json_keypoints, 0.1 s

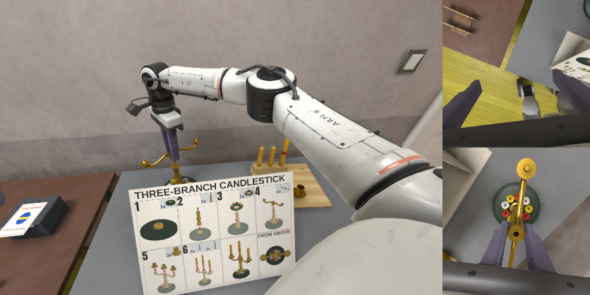R 627 -223 202, 0 0 -100, 100 1 0, 29. L 471 170 383, 0 0 -100, 0 -100 0, 128. Base. Head -38 37. Camera 139 -54 598, 63 -49 -60, -61 -79 0
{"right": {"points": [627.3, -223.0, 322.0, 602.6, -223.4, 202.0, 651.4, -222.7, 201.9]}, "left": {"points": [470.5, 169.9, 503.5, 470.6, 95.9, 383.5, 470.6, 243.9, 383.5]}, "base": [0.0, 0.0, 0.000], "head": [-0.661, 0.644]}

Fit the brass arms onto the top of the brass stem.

{"right": {"points": [627.0, -222.9, 321.0, 616.9, -223.2, 201.0, 637.1, -222.9, 201.0]}, "left": {"points": [469.9, 170.1, 503.7, 470.0, 96.1, 383.8, 470.0, 244.1, 383.7]}, "base": [0.1, 0.0, 0.000], "head": [-0.658, 0.644]}
